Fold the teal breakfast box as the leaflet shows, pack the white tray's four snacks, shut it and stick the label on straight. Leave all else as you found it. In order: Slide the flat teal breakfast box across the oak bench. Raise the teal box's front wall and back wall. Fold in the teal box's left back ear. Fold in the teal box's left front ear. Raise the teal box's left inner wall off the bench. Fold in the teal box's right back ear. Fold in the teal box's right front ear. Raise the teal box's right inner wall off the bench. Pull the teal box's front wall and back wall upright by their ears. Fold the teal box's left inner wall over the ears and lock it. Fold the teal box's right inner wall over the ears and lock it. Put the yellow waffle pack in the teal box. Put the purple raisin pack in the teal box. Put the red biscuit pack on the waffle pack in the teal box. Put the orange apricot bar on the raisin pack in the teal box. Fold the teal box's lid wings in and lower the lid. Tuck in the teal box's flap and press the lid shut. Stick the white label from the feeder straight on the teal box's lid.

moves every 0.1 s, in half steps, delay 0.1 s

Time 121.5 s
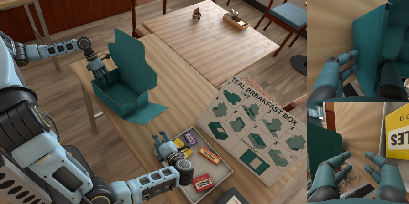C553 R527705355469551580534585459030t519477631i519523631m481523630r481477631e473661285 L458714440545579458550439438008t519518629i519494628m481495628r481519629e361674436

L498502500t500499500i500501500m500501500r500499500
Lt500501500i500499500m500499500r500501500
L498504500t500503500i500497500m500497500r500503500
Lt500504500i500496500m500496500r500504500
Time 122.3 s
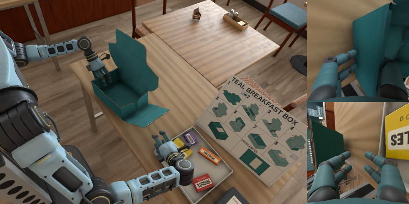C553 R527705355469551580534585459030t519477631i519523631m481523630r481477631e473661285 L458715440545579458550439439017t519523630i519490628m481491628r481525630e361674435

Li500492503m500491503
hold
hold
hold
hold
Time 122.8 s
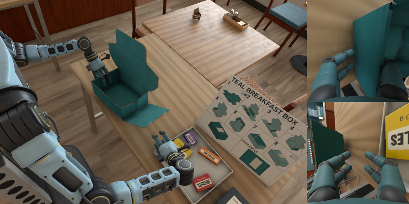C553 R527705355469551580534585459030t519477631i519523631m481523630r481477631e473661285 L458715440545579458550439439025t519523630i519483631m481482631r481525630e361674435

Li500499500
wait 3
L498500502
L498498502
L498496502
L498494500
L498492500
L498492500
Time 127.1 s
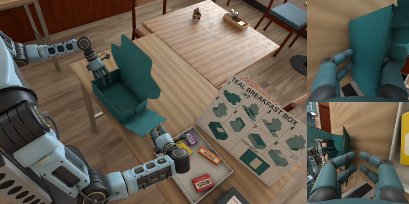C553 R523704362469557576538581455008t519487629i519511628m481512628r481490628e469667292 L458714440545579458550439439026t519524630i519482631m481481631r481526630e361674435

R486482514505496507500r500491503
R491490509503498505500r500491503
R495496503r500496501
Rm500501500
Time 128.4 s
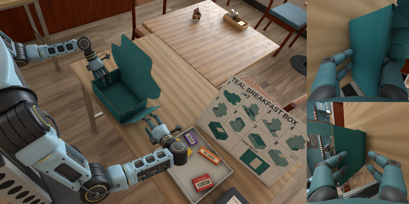C553 R514697374454538580525592470046t519469631i519531631m481531631r481470631e469669299 L458714440545579458550439439026t519524630i519482631m481481631r481526630e361674435

R442490567494488501500
R442498567487492494500
R443502565485494490500
R445508561482496485500r500499500
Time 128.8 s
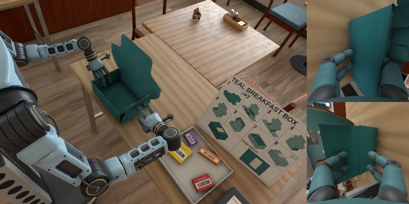C553 R505696384449542576527591468046t519469631i519531631m481531631r481469631e468671302 L458714440545579458550439439026t519524630i519482631m481481631r481526630e361674435

R450512556476498481500
R459520547467498473500
R467526538458500466500
R474530529453500459500r500499501 Lm500501500
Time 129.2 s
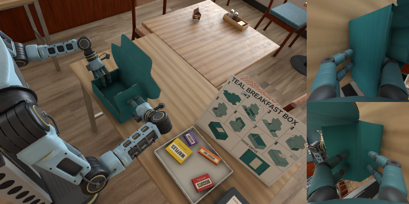C553 R498699392454559567538581455046t519469631i519531631m481531631r481469631e466672304 L458714440545579458550439439026t519524630i519482631m481481631r481526630e361674435

R481532522449500457500
R486532514450500455500
R488532513450500455500
R490532511450500455500
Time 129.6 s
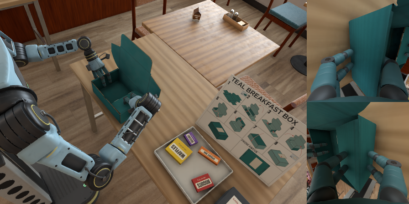C553 R495705396472585545555553435046t519469631i519531631m481531631r481467631e469670307 L458714440546579458550439439026t519524630i519482631m481481631r481526630e361674435

R491532509449500457500r500502500
R491532509451500457500
R491532507453500459500
R493526507462500467500r500503500
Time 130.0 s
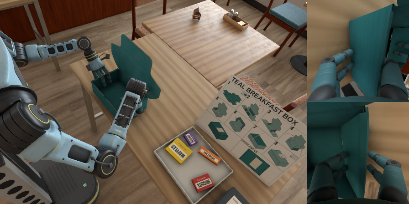C553 R494711397495598518564517425046t519469631i519531631m481531631r481467631e472669314 L458714440545579458550439439026t519524630i519482631m481481631r481526630e361674435

R495518503473500476500
Rr500503500
Rr500503500
R500502500498500498500
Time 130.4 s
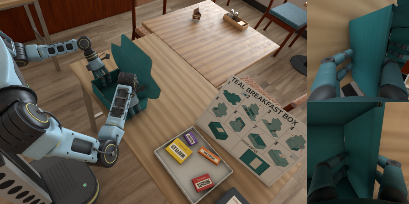C553 R494714397508600503565497424046t519469631i519531631m481531631r481469631e472668321 L458714440545579458550439439026t519524630i519482631m481482631r481526630e361674435

hold
hold
R501500496t500505500i500495500m500495500
R503500494r500501500
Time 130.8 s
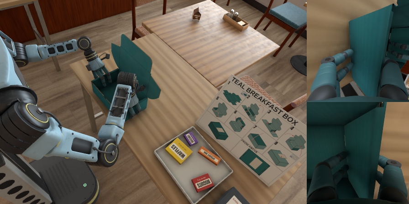C553 R494714397509600502565496424045t519469631i519531631m481530631r481469631e472668322 L458714440545579458550439439026t519524630i519482631m481482631r481526630e361674435

R503500492t500505500i500495500m500495500
R505500495t500501500i500498500m500499500r500503500
R505500495t500511497i500485496m500485496r500518496
R505500493t500520493i500471489m500471489r500531489
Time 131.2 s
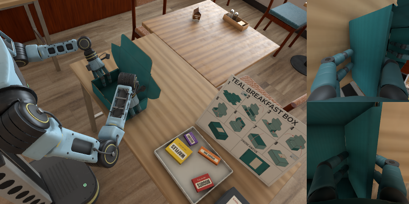C553 R494714397509600502565496424039t519472631i519527631m481527631r481470631e472668321 L458714440545579458550439439026t519524630i519482631m481482631r481526630e361674435

R505498493498500498500t500518494i500474490m500475490r500527490
R503498494t500515495i500475489m500475489r500524490
R501498496t500513496i500476490m500476490r500522491
R501498496t500512496i500478490m500478490r500520492
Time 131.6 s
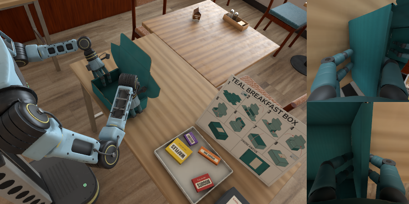C553 R496714395510600501565495424012t519486627i519514628m481514628r481485628e472668321 L458714440545579458550439439026t519524630i519482631m481481631r481525630e361674435

R501498496i500481491m500481491 Lm500502500
R501500496t500512496i500479489m500479489r500521490 Li500501499m500504499
Rt500513495i500478489m500478489r500522489 Li500502499
Rt500514494i500478488m500478488r500524487
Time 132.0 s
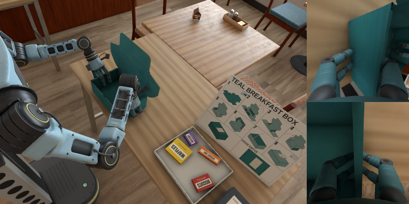C553 R496714395510600502565495424004t519490627i519509627m481509627r481490627e473668320 L457715441545579458550439439026t519523630i519482631m481481631r481525630e361674436

R500496498507500505500t500514493i500476486m500477487r500524486
R503494496515500512500t500515493i500475485m500475485r500525485
R503494496522500519500t500515492r500526484
R503494494524500519500 Li500500501m500501500
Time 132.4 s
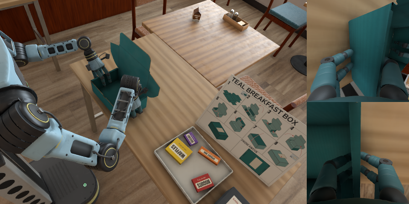C553 R496714394506600506565501424003t519489628i519509627m481509627r481490628e473668318 L457715441545579458550439439026t519523630i519482631m481481631r481525630e361674436

R501494494524500519500
R501494496524500519500
R501494496523500521500
R503496496524500519500t500517491i500478487m500477486r500527483 Lm500502500
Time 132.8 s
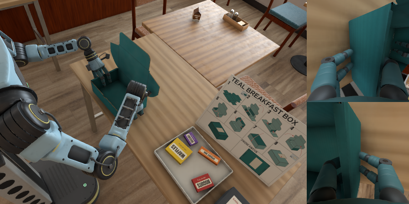C553 R496713394494598520564519425003t519488628i519508627m481508627r481489628e472669313 L457715441545579458550439439026t519523630i519482632m481481631r481525630e361674435

R500496498518500515500
Rt500518490i500479488m500478488r500528482
hold
hold
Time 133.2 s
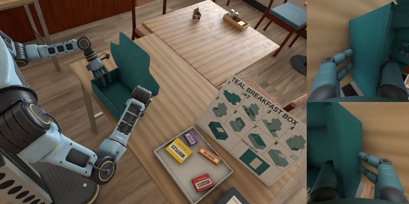C553 R497713394487595528562529427003t519488629i519507626m481508627r481488629e471669310 L458715441545579458550439439026t519523630i519482632m481482631r481525630e361674435

R500496498511500510500t500516492i500482491m500481490r500525485
R500498498522500519500t500513494i500487494m500486494r500521488
R503500496536500531500t500511495i500490496m500489495r500518490
R503500494547500539500t500509496i500492497m500490496r500515492 Lm500500499
R503502492542500534500t500508497r500513494 Li500500499
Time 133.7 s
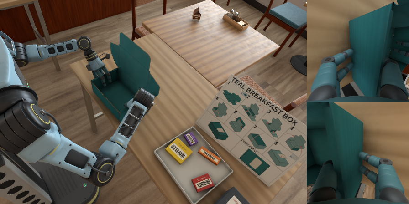C553 R497713394481592535559539430005t519488629i519509628m481511628r481489628e470670309 L458715440545579458550439439026t519524630i519482632m481482631r481525630e361674435

R503504492531500524500t500506497m500487495r500510495
R501504494i500487495r500509496 Lm500501500
R501502496t500505498i500487495m500485495r500508497 L498502502i500500499m500502500r500497500
Ri500488495m500486495 Lm500502501
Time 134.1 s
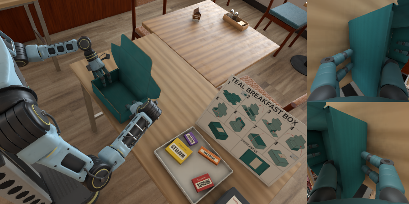C553 R497713394469581549553558438010t518488629i519514630m481516629r481489627e467671306 L458714440545579459550439438026t519524630i519482631m481481631r481526630e361674435

Rr500508497
hold
Rt500507497i500485494m500482493r500511496
Rt500510496i500480491m500477490r500515494
Rt500511495i500479490m500476489r500516493
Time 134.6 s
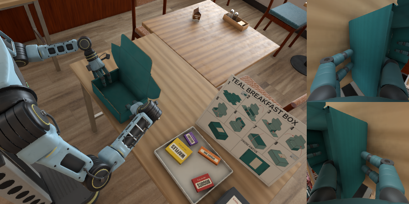C553 R497713394468581549553558438011t518487629i519514630m481516629r481488627e467671306 L458715440545579459550439438026t519524630i519482630m481482632r481526630e362674435

R500506498
R500510498m500478490
R500514498
R501518496 Li500500501m500500499
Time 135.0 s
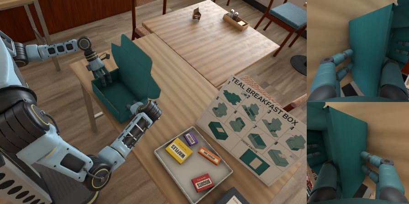C553 R497713394469581549553558438009t518488628i519513629m481515629r481489627e467671306 L458714440545579459550439438026t519524630i519482630m481482632r481526630e362674435

R498522498 Lm500500498
R498526498
Lm500501498
R498524498 Lm500502499
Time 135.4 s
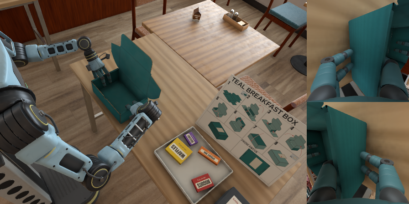C553 R497714394469581549553558438009t518487628i519512629m481514628r481488627e468671307 L458714440545579459550439438026t519524630i519481631m481481630r481526630e362674436

Lm500502500
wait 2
R498526498t500505498i500491496m500490496r500508497
Rt500501500i500501500m500501500r500500501
R498528498t500498500i500502500m500502500r500498500
R498528498t500498500i500503500m500503500r500499500
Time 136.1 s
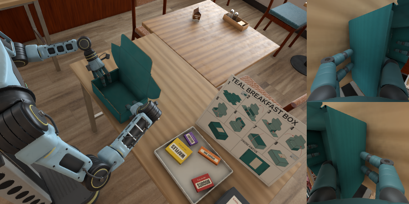C553 R497714394469581550553558438012t518484629i519513628m481515628r481484627e467671306 L458714440545579459550439438026t519524630i519482631m481482630r481526630e362674435

R498530498m500503501 Lm500500502
Ri500502501
R499526496t500503500
R499526496t500497502i500505503m500505503r500496503
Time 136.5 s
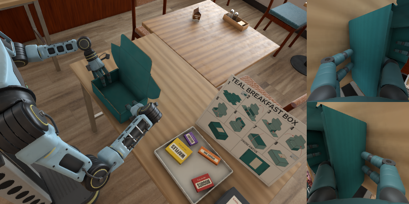C553 R497715394468579552552560440019t518480629i519515628m481517628r481479628e467672307 L458714440545579459550439439026t519524630i519482631m481482632r481526630e362674435

Rt500500501i500500501m500500501r500501502
R499526496t500503500i500497500m500497500r500504501 Lm500500499
hold
hold
